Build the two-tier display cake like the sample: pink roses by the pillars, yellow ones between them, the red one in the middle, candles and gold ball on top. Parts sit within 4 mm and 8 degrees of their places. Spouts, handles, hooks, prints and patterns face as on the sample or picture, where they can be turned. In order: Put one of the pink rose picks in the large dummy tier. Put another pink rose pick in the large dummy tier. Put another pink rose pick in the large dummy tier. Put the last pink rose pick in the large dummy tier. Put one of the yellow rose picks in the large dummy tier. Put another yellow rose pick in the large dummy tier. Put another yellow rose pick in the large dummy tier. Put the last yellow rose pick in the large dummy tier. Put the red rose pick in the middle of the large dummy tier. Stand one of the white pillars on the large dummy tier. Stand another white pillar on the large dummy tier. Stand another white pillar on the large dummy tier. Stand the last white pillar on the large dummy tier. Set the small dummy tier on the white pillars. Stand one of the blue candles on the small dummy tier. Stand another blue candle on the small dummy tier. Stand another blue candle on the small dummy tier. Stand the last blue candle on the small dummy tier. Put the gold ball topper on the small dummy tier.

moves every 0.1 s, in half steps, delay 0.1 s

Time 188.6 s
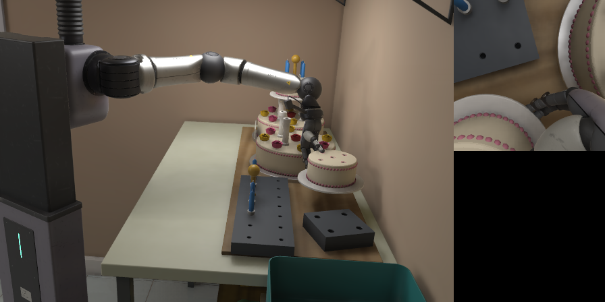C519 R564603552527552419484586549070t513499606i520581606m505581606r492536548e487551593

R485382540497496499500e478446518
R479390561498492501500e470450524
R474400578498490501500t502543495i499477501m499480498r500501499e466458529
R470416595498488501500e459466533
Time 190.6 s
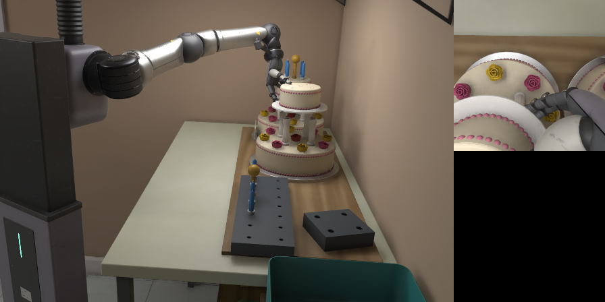C519 R546576620549550429470586541070t513499606i520581606m505581606r492537547e470542608

hold
hold
hold
R496502498498502501500t501542495m500480498
R494508499499502503500
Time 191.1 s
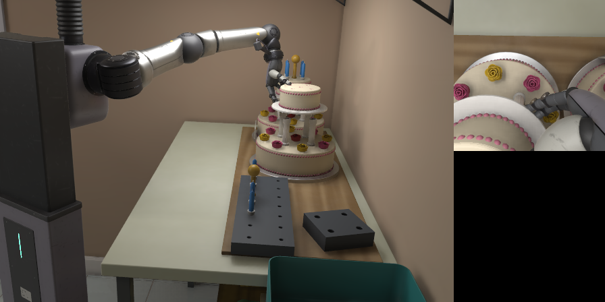C519 R546576620549550429470586541070t512499606i520581606m505581606r492537547e470542608

R496512500
R496512500
R496510500
R494508499
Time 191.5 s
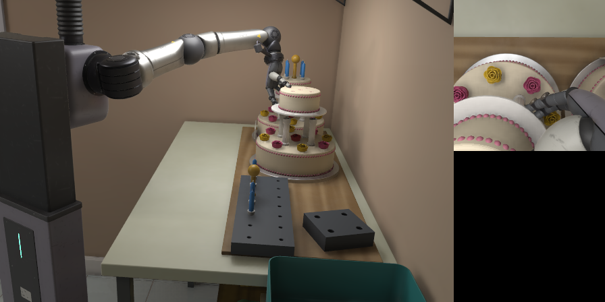C519 R546579620547551428469586541070t511499606i520581606m505581606r492537547e471543608

R494510499
R497512499
R497512499
R497512499
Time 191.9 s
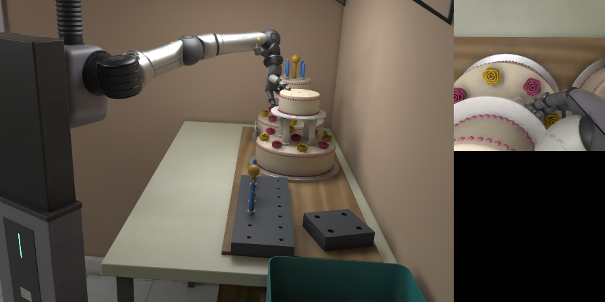C519 R546581620547551428469586541070t511499606i520581606m505581606r492537547e470544608

hold
hold
hold
Rt504542495i498477500
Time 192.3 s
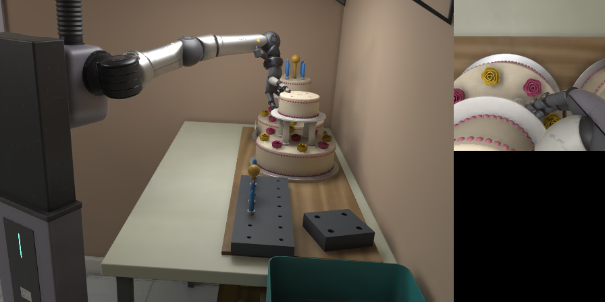C519 R545582620548551428469586541070t511499605i520581606m505581606r492537547e470544608

hold
hold
Rt501522501i499489501m500490500
Rt499500500i501500500m500499500
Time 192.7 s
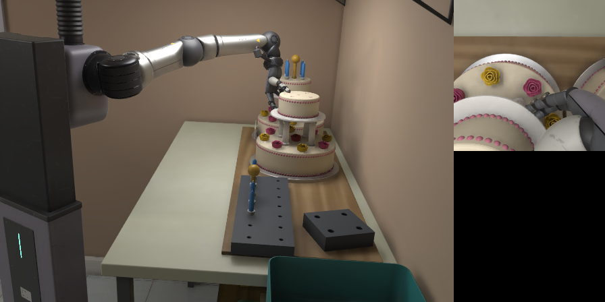C519 R546582620548551428469586541070t512498605i520581606m505581606r492537547e470544608

R497498499503492498500t499499500i500501500m500501500
R494498499505486497500e467498519
R491496501509484499500t500501500i500501500m500501500
R490494504509488504500
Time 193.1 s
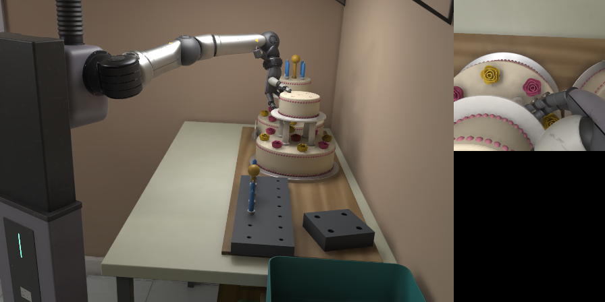C519 R545582620552552432468585541075t512495605i520583606m505583606r492537547e466544611

R493490504511494507500t500499500i500503500m500503500
R493486504511496510500i500502500
R494476502510498508500t499500500
R494468502t500499500m500502500r500499503
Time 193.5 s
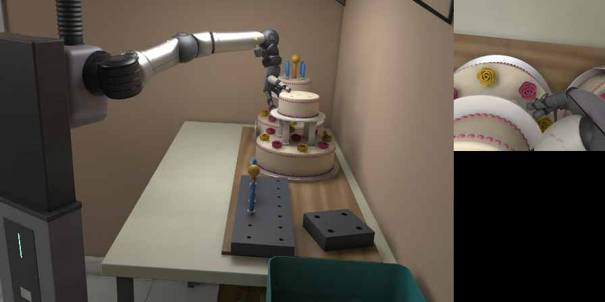C519 R545581621552558437463581545079t512495605i520585606m505585606r492537547e466541610

R496452500507502503500t501498500i500501500r500499504
R496436498504504500500t501497500r500499504
R497408495511514495500i500502500r500499504
R496380493517524489500r500499504e510448475
